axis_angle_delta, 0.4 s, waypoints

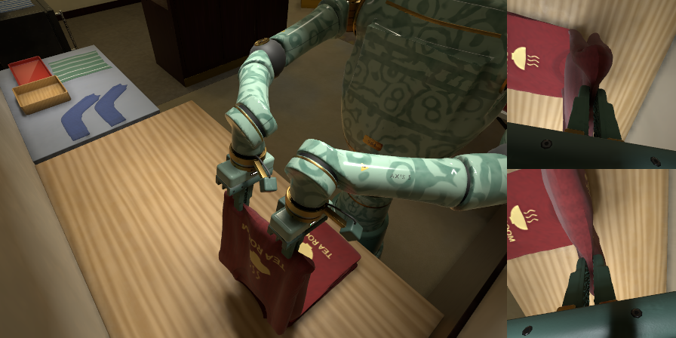R 578 -53 422, 14 1 -99, 99 -2 14, 7. L 574 93 418, 13 1 -99, 99 -1 13, 7. Base. Camera 815 260 949, -45 -52 -73, -76 65 0

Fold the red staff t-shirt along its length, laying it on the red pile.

right position: 0.0 0.0 0.0; rotation: 0.31 -0.37 -0.87 0.1; gripper: 0.6
left position: 0.0 0.0 0.0; rotation: 0.22 -0.26 -0.94 0.1; gripper: 0.6
base: 0.0 0.0 0.0
